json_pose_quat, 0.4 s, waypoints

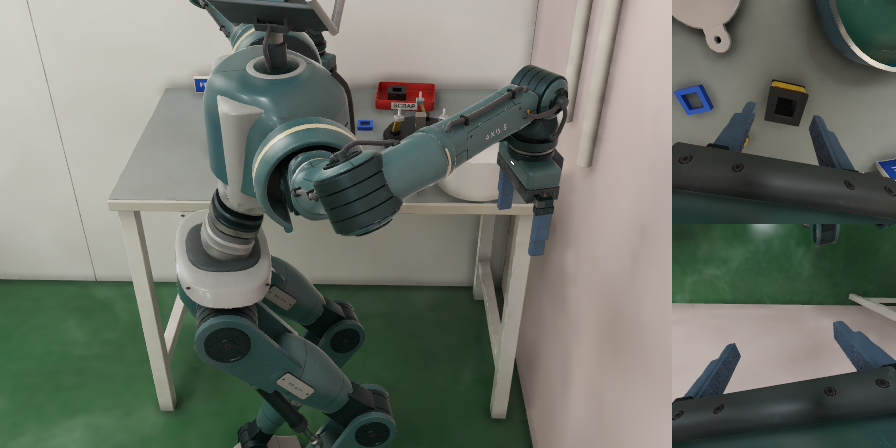R 331 -374 316, 0 0 -100, 0 100 0, 110. L 188 607 74, -1 0 -100, -77 63 1, 63. Base. Camera -104 -1250 977, 15 81 -57, 98 -19 -2
{"right": {"position": [0.331, -0.374, 0.316], "rotation": [0.000, 0.000, 1.000, 0.000], "gripper": 0.110}, "left": {"position": [0.188, 0.607, 0.074], "rotation": [0.002, 0.429, -0.903, -0.003], "gripper": 0.063}, "base": [0.000, 0.000, 0.000]}

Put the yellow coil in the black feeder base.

{"left": {"position": [0.186, 0.609, 0.028], "rotation": [0.003, 0.433, -0.901, -0.003]}}
